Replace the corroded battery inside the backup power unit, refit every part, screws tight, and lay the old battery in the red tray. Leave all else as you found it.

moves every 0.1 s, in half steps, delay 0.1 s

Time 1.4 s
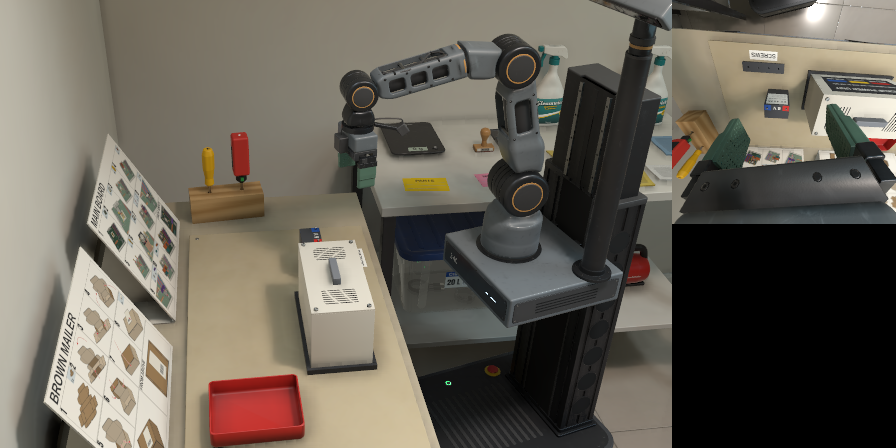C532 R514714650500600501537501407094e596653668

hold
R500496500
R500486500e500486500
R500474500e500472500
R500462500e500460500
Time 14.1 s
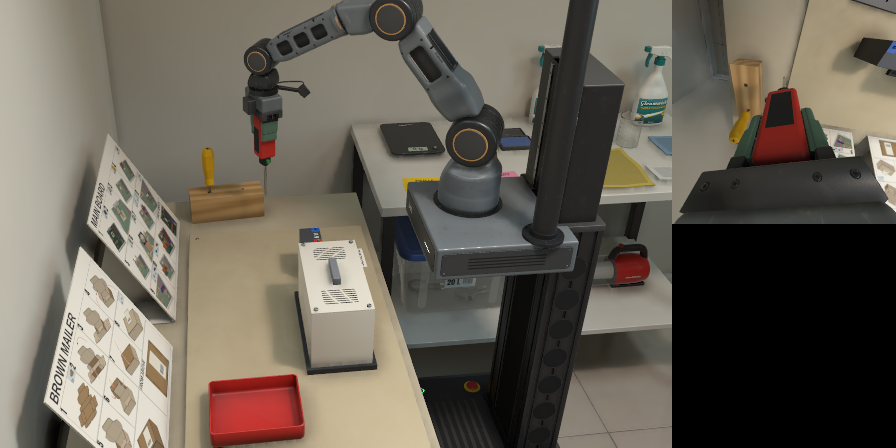C532 R463715700500600500553501415042e536629674

R582496421500464500500
R582496421500464500500
R580496419499466499500
R580496419499466499500
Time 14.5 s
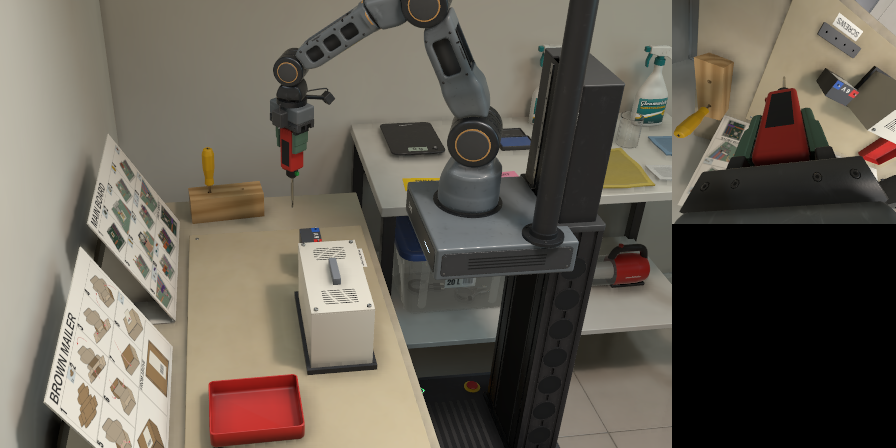C532 R482715681499600500575501434042e554618664

R582496421499464499500
R580496422500464500500
R580498419500464500500
R582498418499464499500
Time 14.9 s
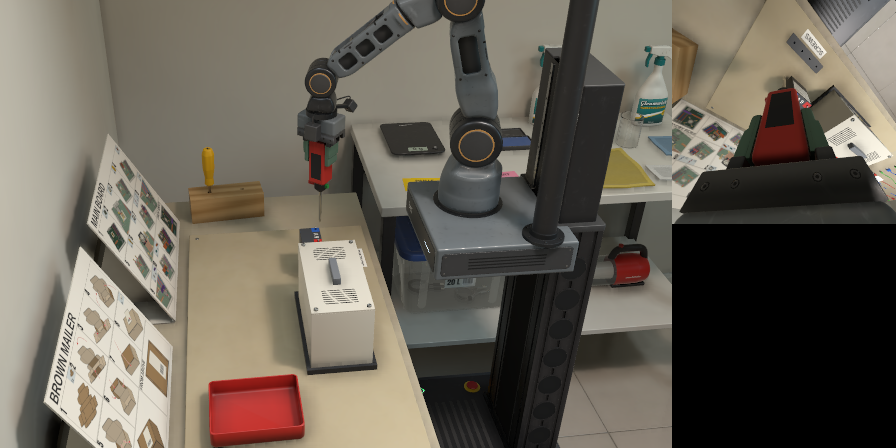C532 R499715665499600500590501456042e570614659

R580496419499464499500
R579496418499464499500
R576498415499464499500
R564502408499464499500
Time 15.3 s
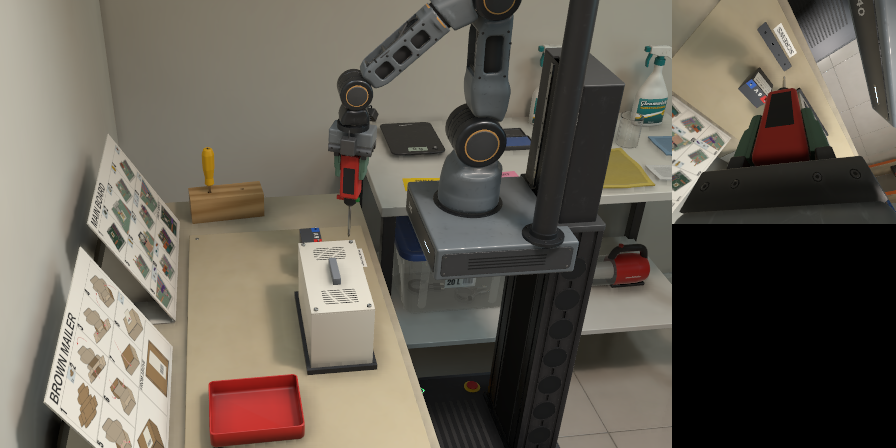C532 R514715650499600500597501477042e582614659

R550506399499464499500
R533516399499466499500
R520530408499470499500
R507550435500480500500
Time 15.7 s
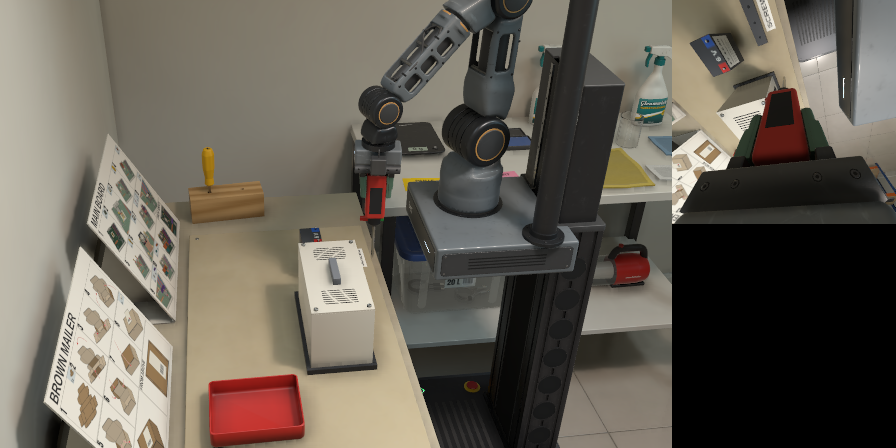C532 R526717628500600500600500505042e581614660

R499564462500488500500
R496556482
R496536493
R499516499500500500500
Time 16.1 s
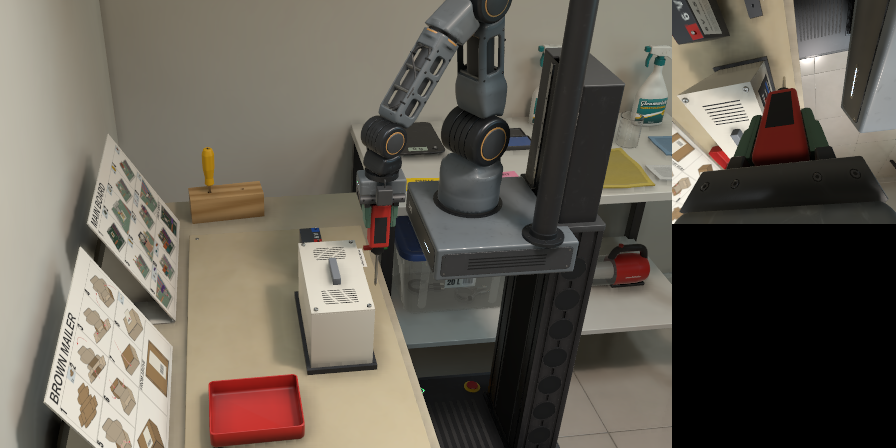C532 R526729621500600500599500513042e571615653

hold
hold
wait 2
R490498498
R484498498
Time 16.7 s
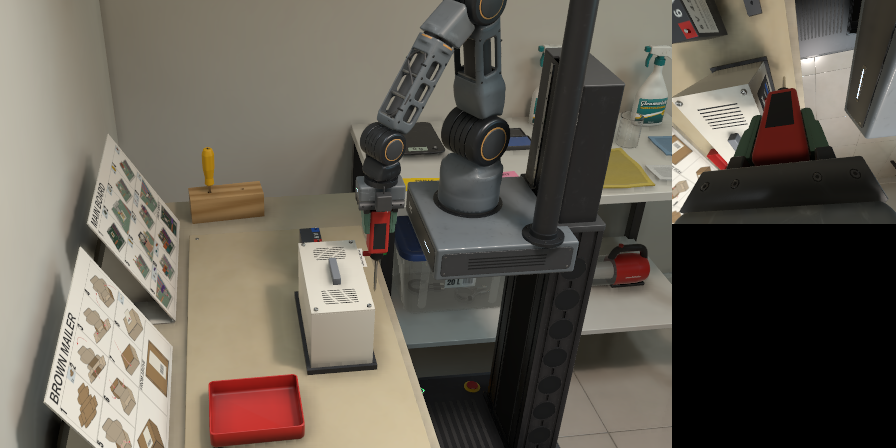C532 R526730621500600500599500513042e570615652

R480498497
R483496497
R484496498
R484498498
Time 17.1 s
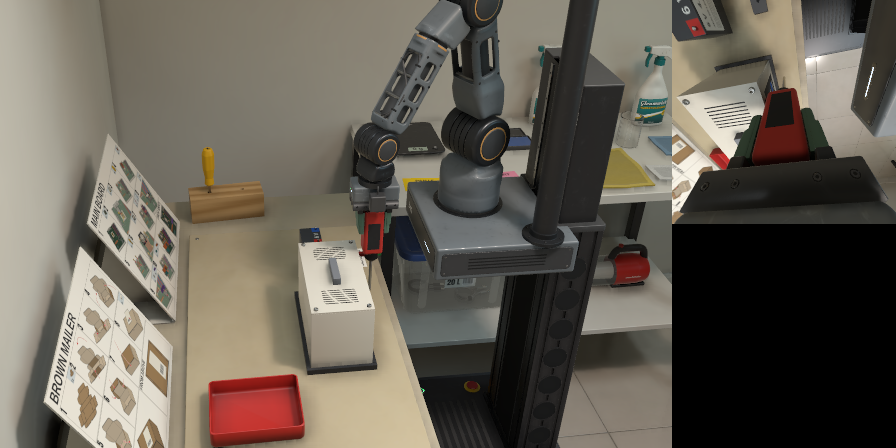C532 R523730620501600500599499513042e568615651

hold
hold
hold
R500498500
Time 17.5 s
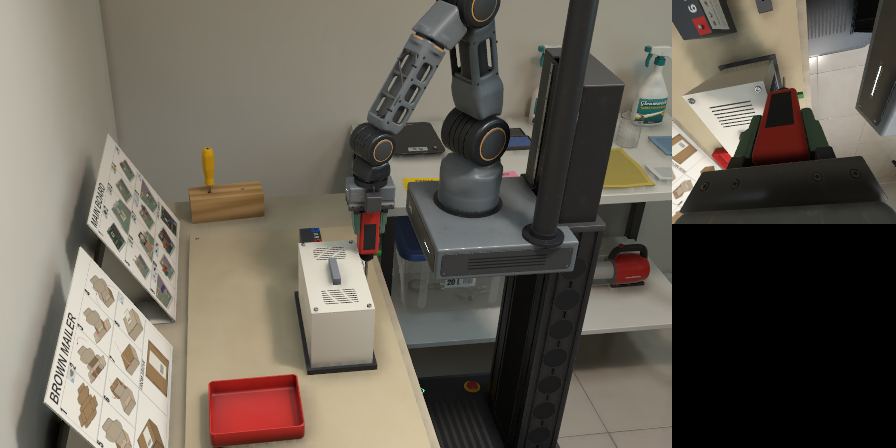C532 R521730620500600500599500513042e567615650

hold
R503494500500504500500
R506490500500508500500
R510486502500514500500
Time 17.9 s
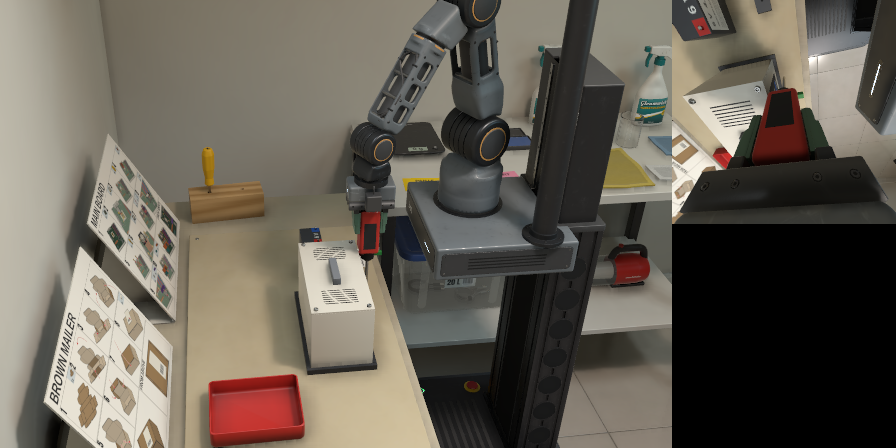C532 R521730620500600500599500511042e567615650

R511480503500518500500
R508466503500514500500
R506450503499508499500
R503426500
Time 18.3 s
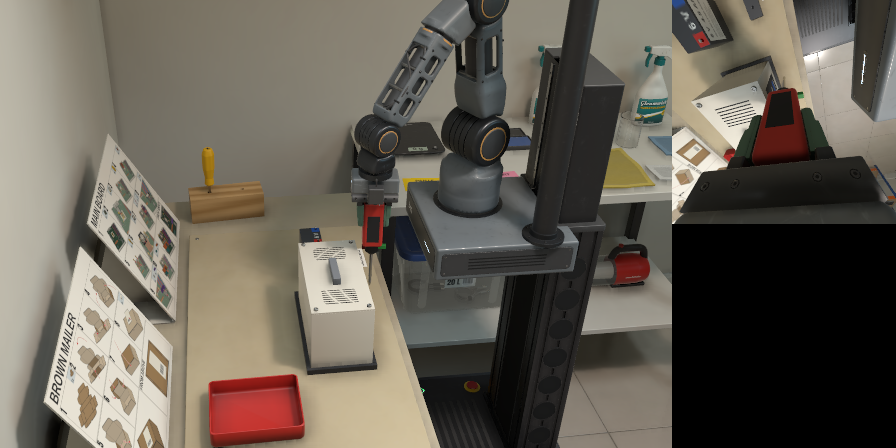C532 R523723620500600500600500501042e574614655

R500406500
R500396500
R500402500
R499418501500502500500
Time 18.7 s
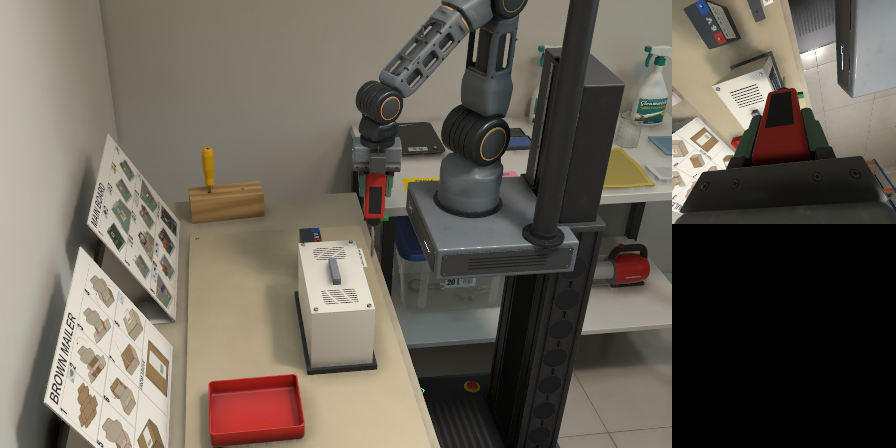C532 R523706620500600500600500500042e583614661

R496442501500504500500
R491466503500512500500
R487488504500520500500
R483500508500528500500
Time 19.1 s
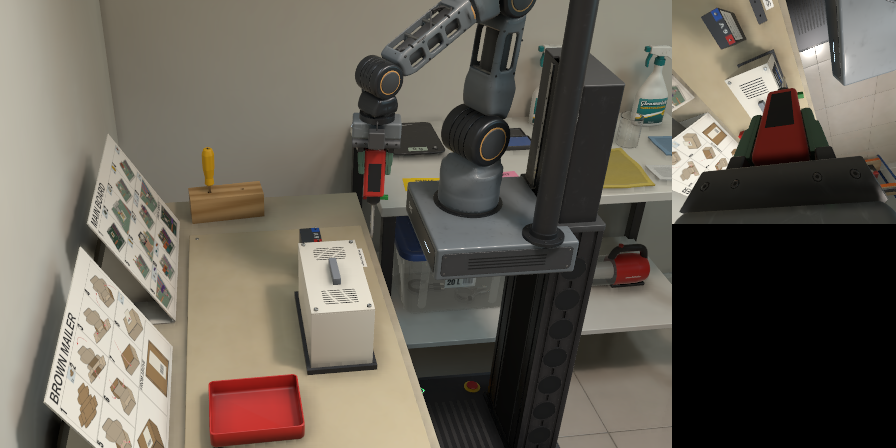C532 R522695621500600500600500494042e588615665

R477506511500534500500
R476508512500538500500
R474508511500538500500
R477506511500538500500
